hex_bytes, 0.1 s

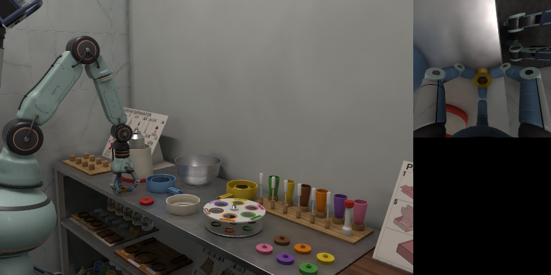R -339 562 1575, 0 100 0, -100 0 2, 28, tips 0 -21 132, 20 11 132, -18 12 132. Base. Camera 567, 0 20 98, 100 -1 0

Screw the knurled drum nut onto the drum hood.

79E7F171A7FE802797E8F800800800800800800800800800800800800
